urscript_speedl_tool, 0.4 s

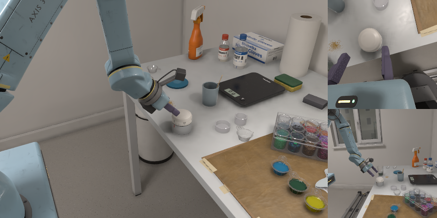R 24 466 695, 64 74 23, 34 0 -94, 72. Camera 1327, -1 55 83, 100 1 0

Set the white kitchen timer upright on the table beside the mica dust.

speedl(in_tool([-0.005, -0.002, 0.020, 0.00, 0.00, 0.00]), a=5)
rq_move(0)
